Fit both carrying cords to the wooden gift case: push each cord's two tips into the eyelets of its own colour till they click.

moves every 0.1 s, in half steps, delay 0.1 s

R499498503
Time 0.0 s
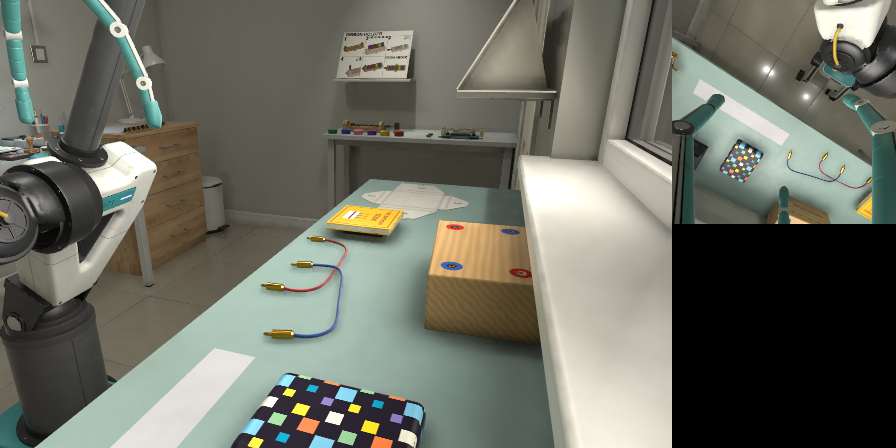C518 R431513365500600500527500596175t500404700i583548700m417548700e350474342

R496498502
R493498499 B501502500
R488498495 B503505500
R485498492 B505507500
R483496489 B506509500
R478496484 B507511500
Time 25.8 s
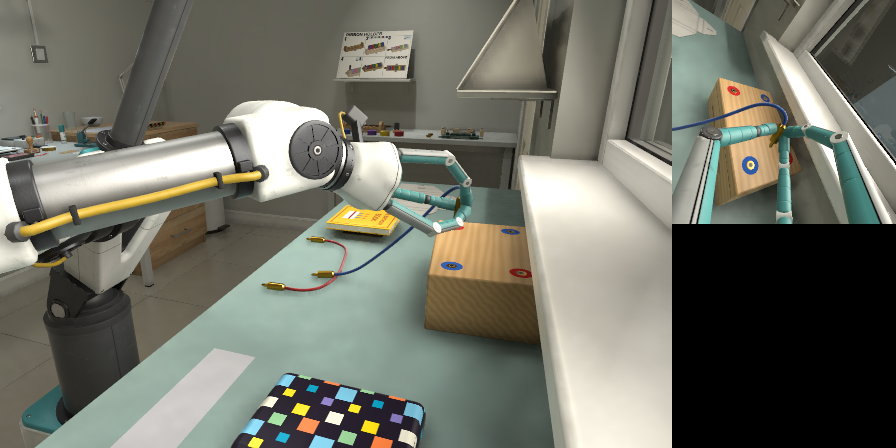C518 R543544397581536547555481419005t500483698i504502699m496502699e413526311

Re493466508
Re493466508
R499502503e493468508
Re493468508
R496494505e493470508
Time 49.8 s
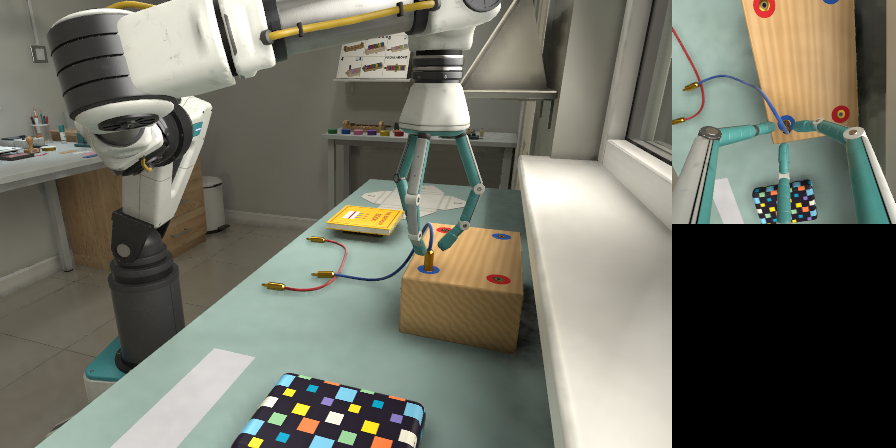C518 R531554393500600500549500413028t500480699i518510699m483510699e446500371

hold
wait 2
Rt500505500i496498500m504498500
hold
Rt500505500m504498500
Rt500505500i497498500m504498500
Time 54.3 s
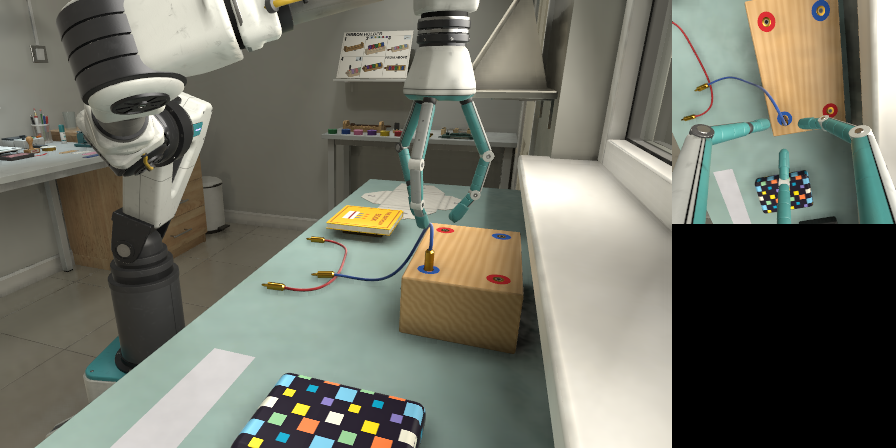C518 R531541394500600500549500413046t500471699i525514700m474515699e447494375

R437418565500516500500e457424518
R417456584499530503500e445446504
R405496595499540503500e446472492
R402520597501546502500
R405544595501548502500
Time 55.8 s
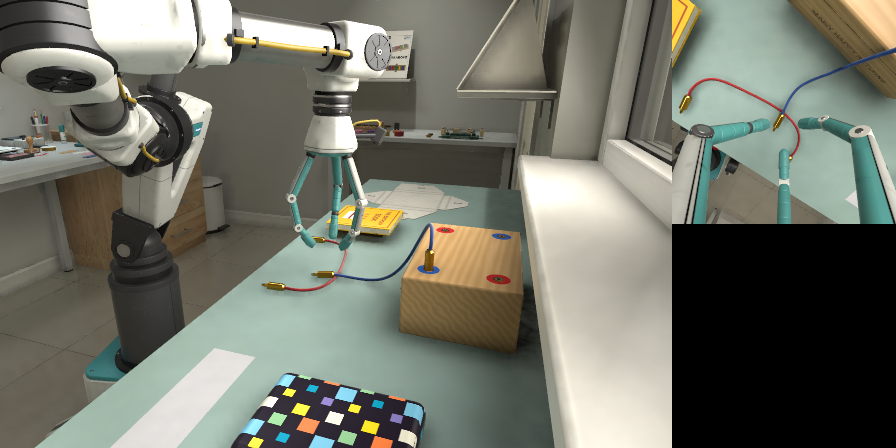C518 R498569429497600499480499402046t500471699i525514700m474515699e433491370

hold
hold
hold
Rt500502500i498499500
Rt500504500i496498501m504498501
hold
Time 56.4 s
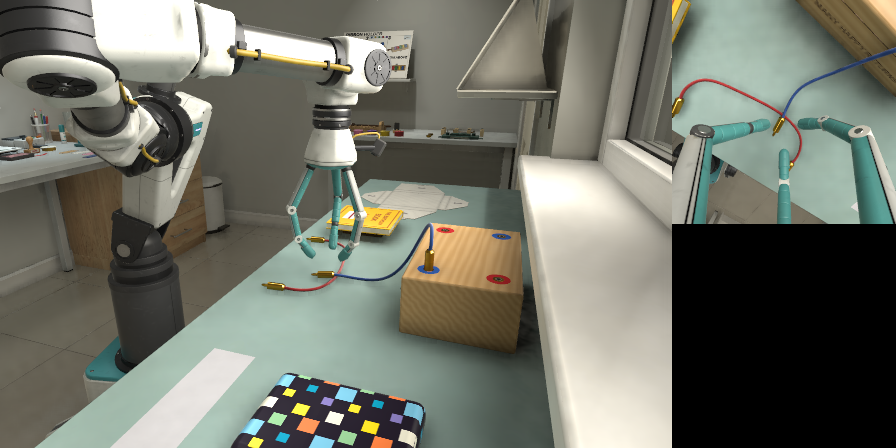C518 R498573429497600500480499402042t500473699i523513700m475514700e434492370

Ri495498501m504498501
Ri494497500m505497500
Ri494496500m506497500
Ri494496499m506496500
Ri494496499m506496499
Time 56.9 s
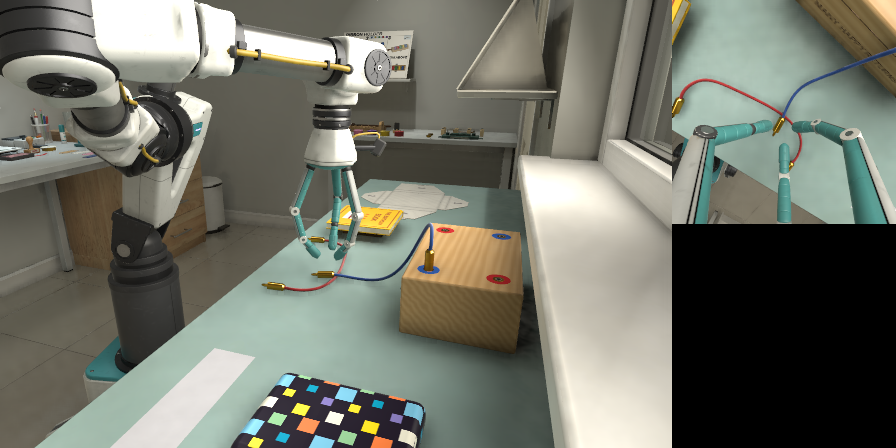C518 R498573429497600500480499402029t500475699i516509700m483510700e434492370

Ri495497499m506496499
Rm505497499
hold
hold
R491510500500498500500
R485524501500496500500
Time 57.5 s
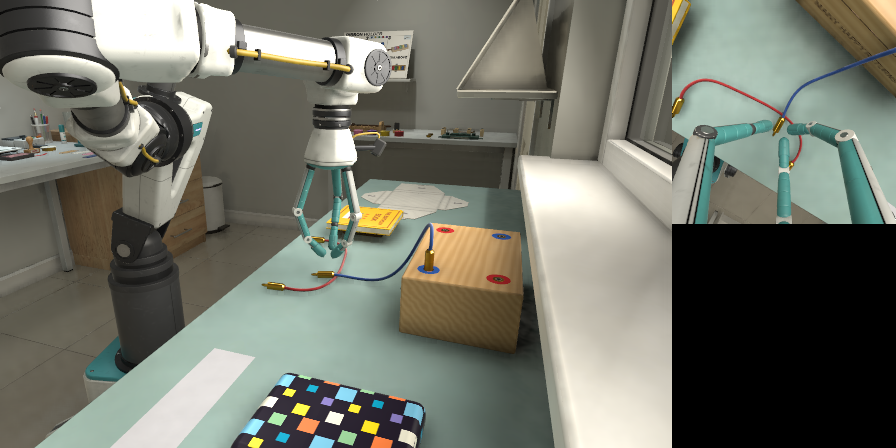C518 R498573429497600500480499402019t500475699i510506699m490505699e434492370

R478534500500494500500
R479536502500494500500
R483536502
R490536503
R496532502
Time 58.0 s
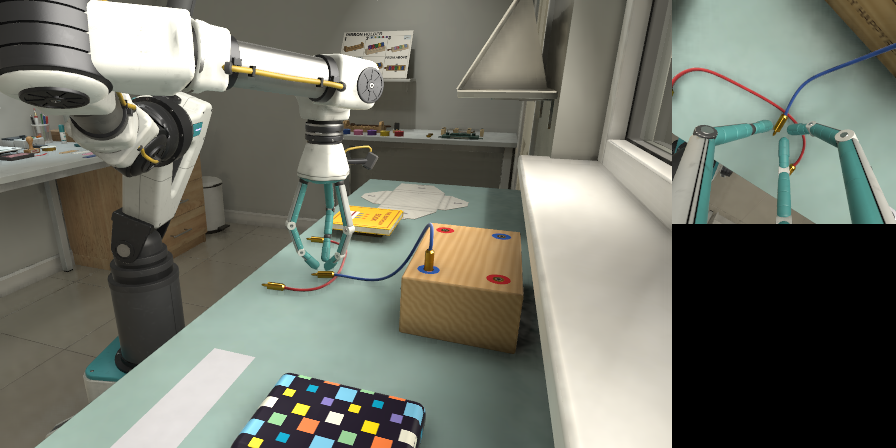C518 R494580429497600500483499401019t500475699i510506699m490505699e433496368

R498526501
R503516501
R507506501
R513502500
R515504499t500501501i501500501
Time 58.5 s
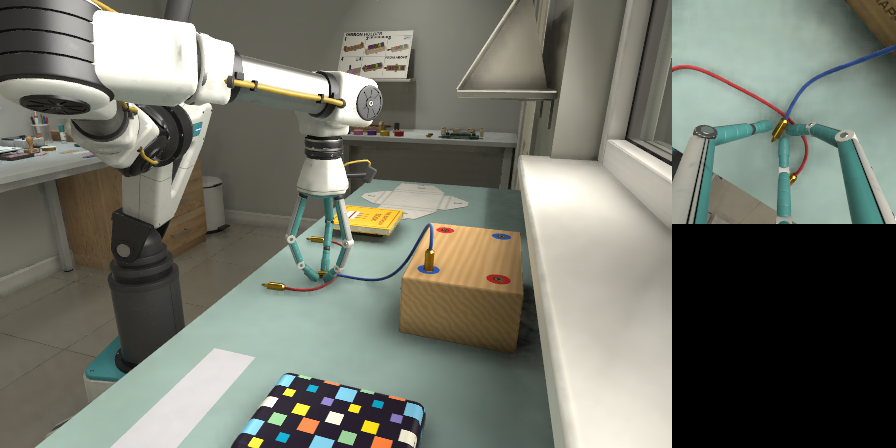C518 R495584429497600500483499401018t500476699i509505699m490505699e434496368

Ri502500502
R506504499t500500502
Rt500498502i504500502
Rt500497501i506500502
Rt500495500i507501501
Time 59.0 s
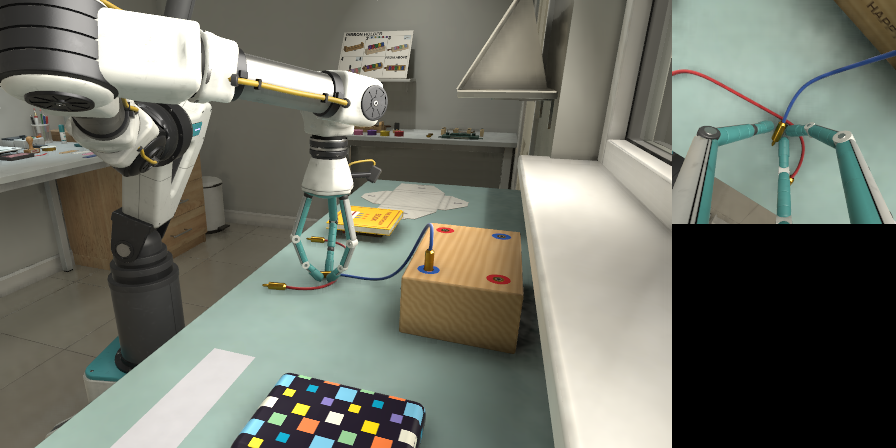C518 R496584429497600500483500401016t500477700i508505700m490505699e435496368

hold
Rt500499499i502502500
Rt500498500i502503501
Rt500499501i501502501
Rt500503501i497499501m503498501
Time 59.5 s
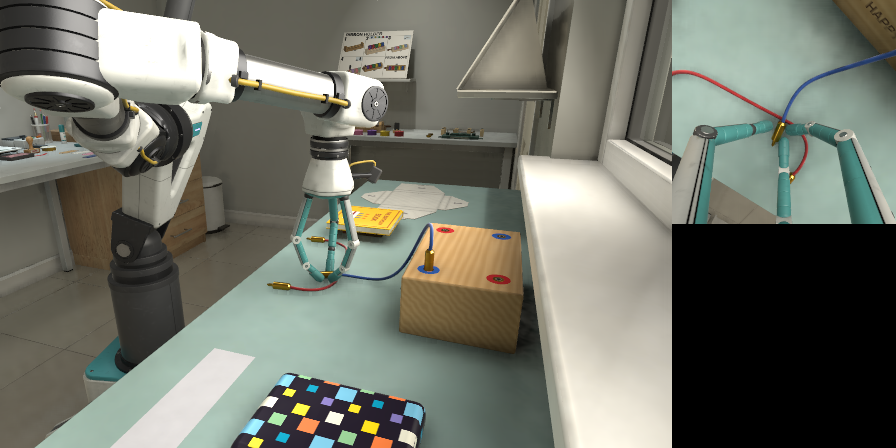C518 R497584429497600500483499401017t500476699i509504699m490505699e435496368

hold
Rt500504500i496499500m504498500
R498502501t500505500i496498500m505497500
Rt500505500i496498500
Rt500505500i496498500m505497500
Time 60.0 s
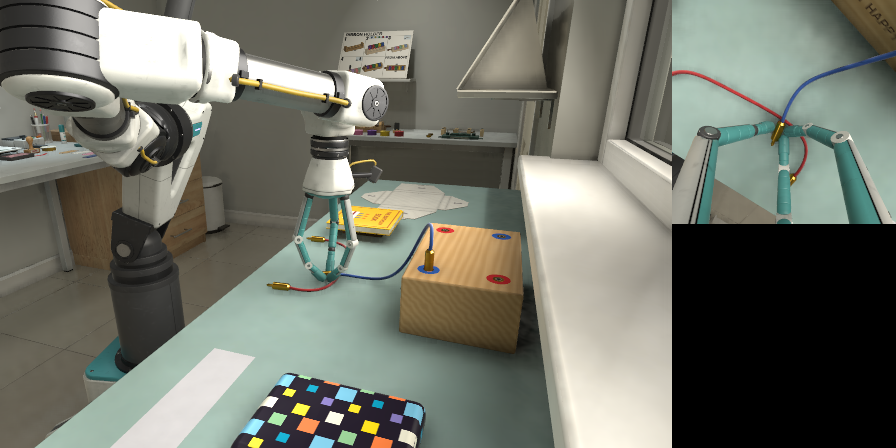C518 R497584429497600500483500401010t500479699i505503699m494504700e435496369

R498500501t500499500i495498500m506497500
Rt500504498i495497497m506497497
R498500501t500509497i491495495m510494495
R499498503m510495495
R499490503t500507498
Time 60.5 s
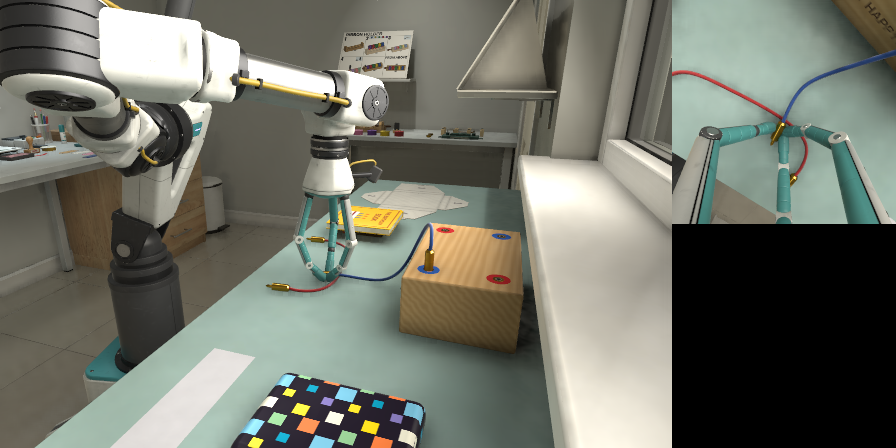C518 R497584429497600500483499401007t500481699i504502699m495502700e435496369

R499484503t500507498
R499474503e495504496
R498464501
R498458501
R498454501
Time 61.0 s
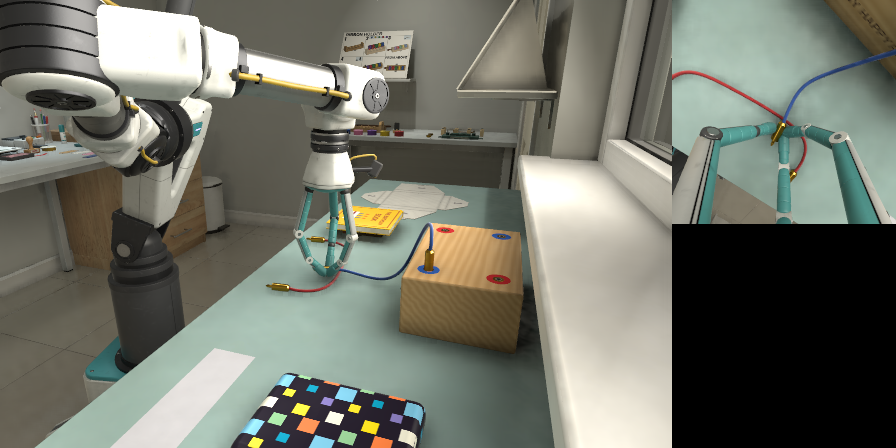C518 R497581429497600500483499401006t500482699i504502699m495503699e434495369

R499456503
R497460504
R499470503
hold
hold
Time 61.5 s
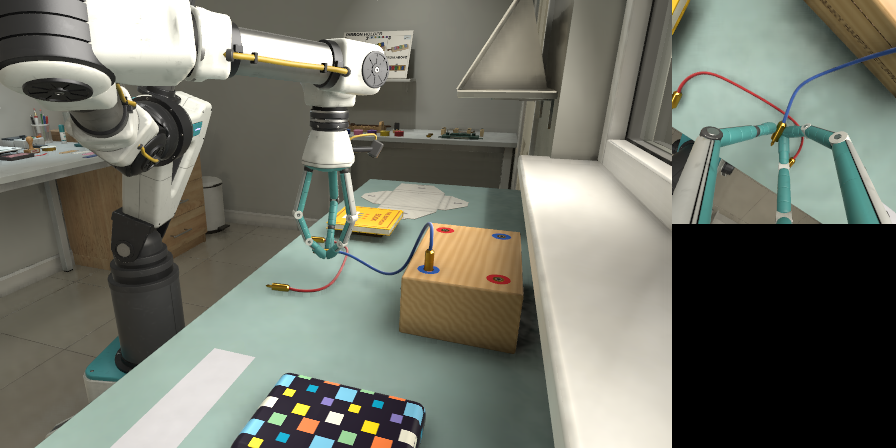C518 R497573429497600500483499401006t500482699i504502699m495503699e433493369

hold
R499494503
R504474503498500496500t500511497i486492494m514492494
R513452502495502491500t500515495i481490491m519489491
R529434503488504481500
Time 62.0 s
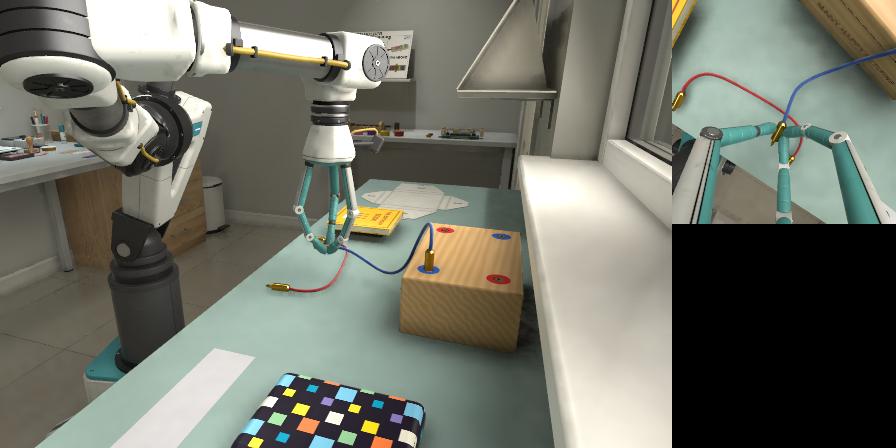C518 R498569429499600499483499401005t500482699i504502699m495502699e432491370

R545430504482506471500i481489491
R562436506479508464500e508458523
R573446507476508458500e514458527
R581456505476508458500
R586464505477508456500
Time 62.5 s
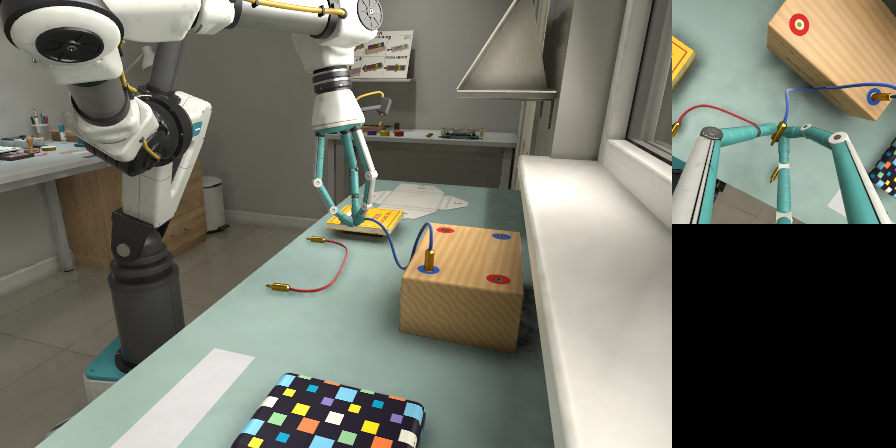C518 R512557428522596484477489403005t500483699i503502699m495503699e435482375

R588472504477508456500
R588478504479506455500
R590482505479506455500
R592484504479506455500e541474540
R592488504480506454500
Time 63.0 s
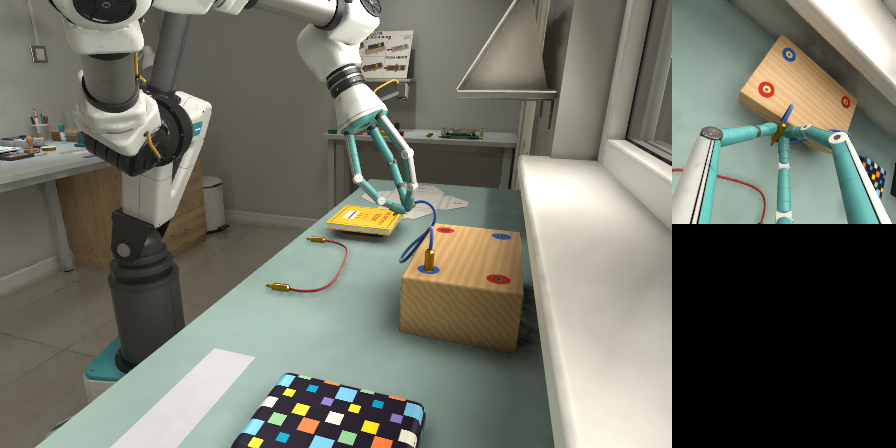C518 R532552427548582468467483407005t500483699i503502699m495503699e441473384

R592490504481506456500
R594494503480504454500e563506535
R594496503480504454500e575534522
R596502502480504454500e584556515
R598506501482504457500e584568510
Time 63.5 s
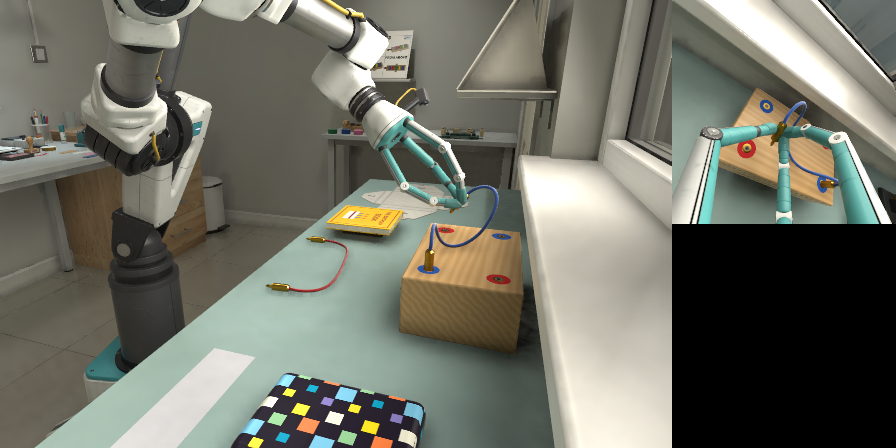C518 R551550426567561457459481411005t500483699i503502699m495502699e451472391

R596512502488502468500e578582502
R589520501e566572506
R568530501e551558507
R543534500
R520524503
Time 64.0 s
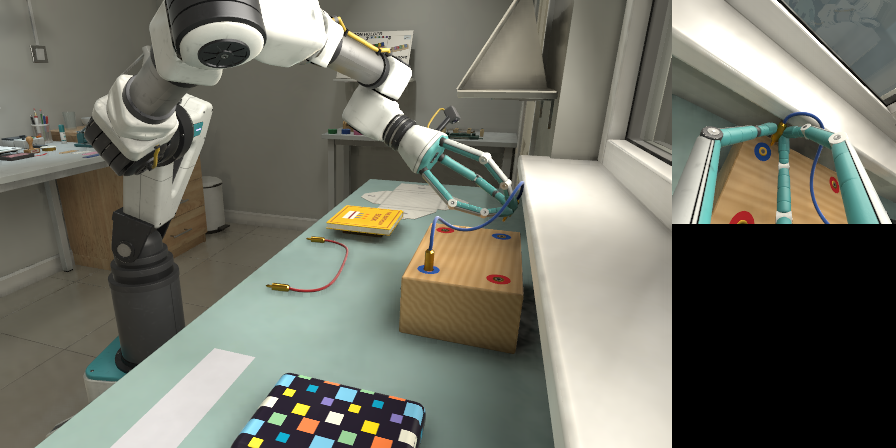C518 R571553425574546452454482413005t500483698i503502699m495503699e467486393

R507514501
hold
Rm520489490
hold
hold
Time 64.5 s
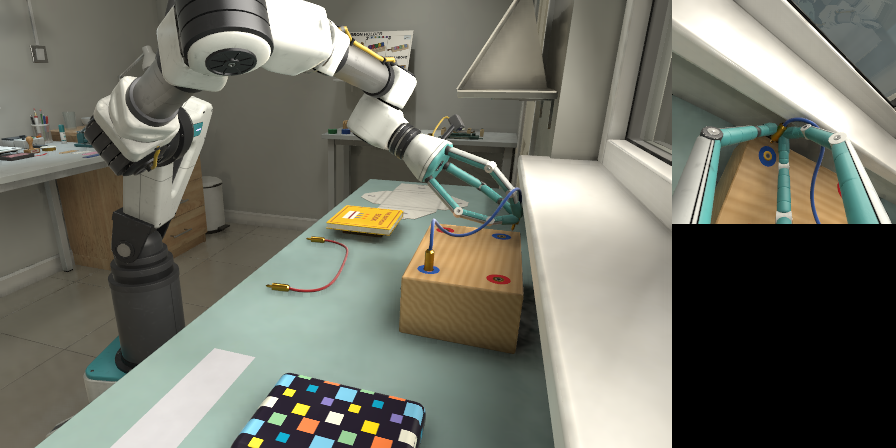C518 R572555425575545452455482413005t500483698i503502699m495503699e468487393

hold
hold
hold
Rt500514496
hold
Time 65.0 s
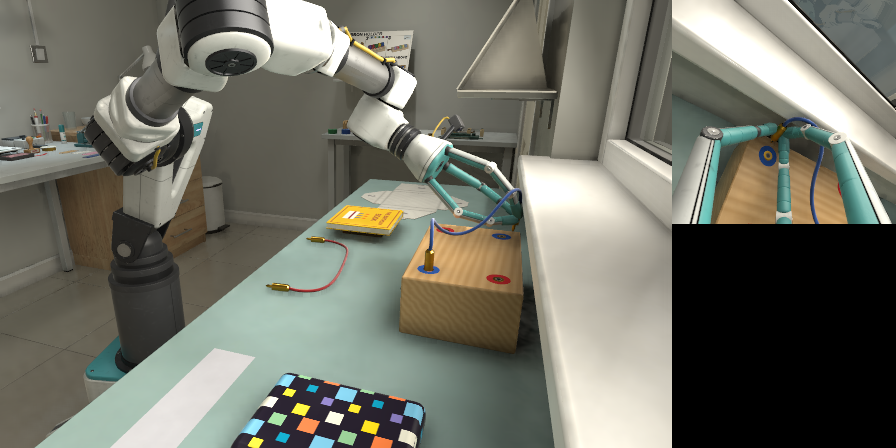C518 R572556425575546452455482413005t500483698i503502699m495503699e468487393

hold
hold
hold
hold
hold
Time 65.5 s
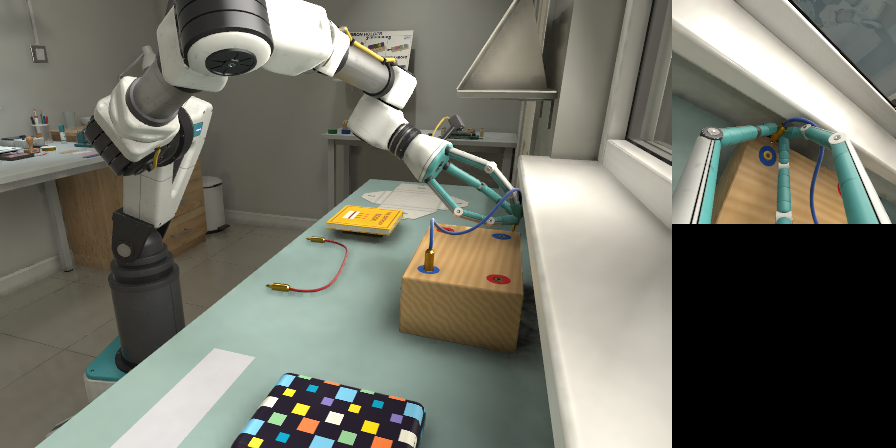C518 R572556425575546452455482413005t500483698i503502699m495503699e468487393

R490490503503504494500
R479484504507508487500
R472484503510512484500
R474490502509510486500
R481496503
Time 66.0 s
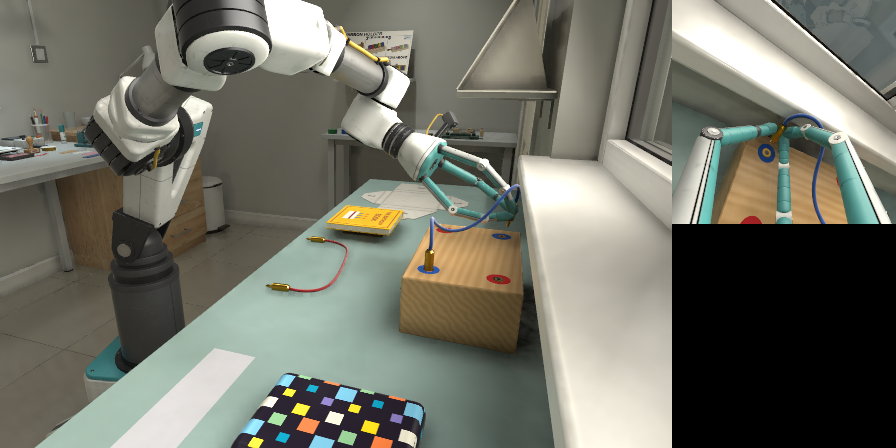C518 R569554425576543450450489414005t500483699i503502699m495503699e468487393

R489498501503504496500
hold
hold
hold
hold
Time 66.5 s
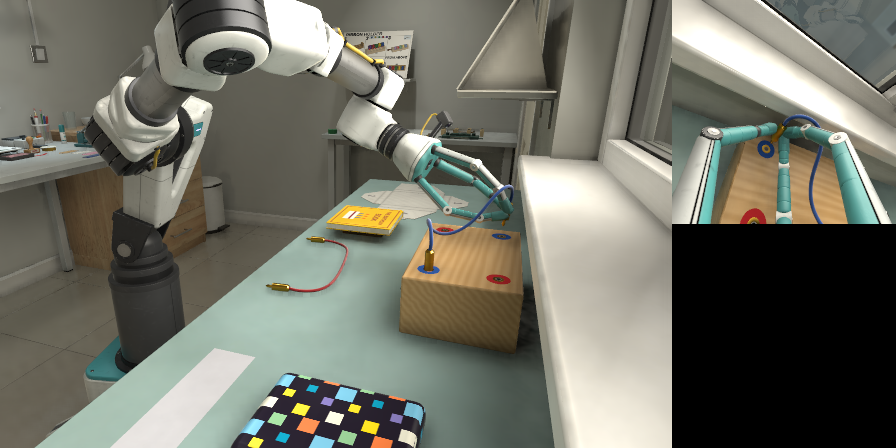C518 R567554425575542449448492415005t500483699i503502699m495503699e467487393

R499508503
R498516501
R498522501
R498520501
R496514502
R496512502
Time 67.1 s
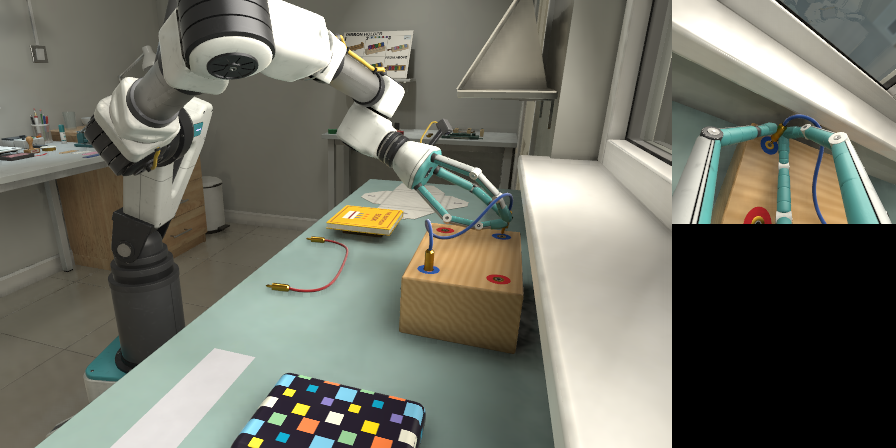C518 R567558424575542449448491415005t500483699i503502699m495503699e469488393

R495506503503500501500
R495500503506500503500
R495498503512500505500
R496498500513502507500
R496498500513502507500e490514481
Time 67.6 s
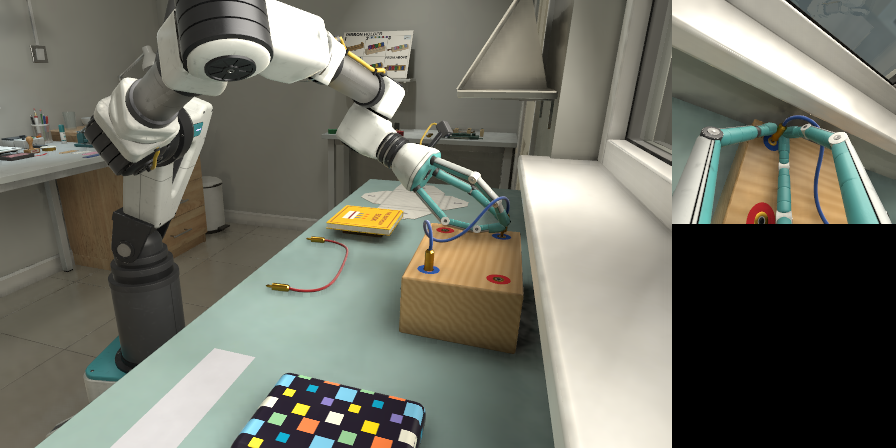C518 R567559424574546451448495415005t500483699i503502699m496503699e468489392

R495500503511502508500
R495502503513500507500
R494504501512500505500
R496506500509500504500
R496506502
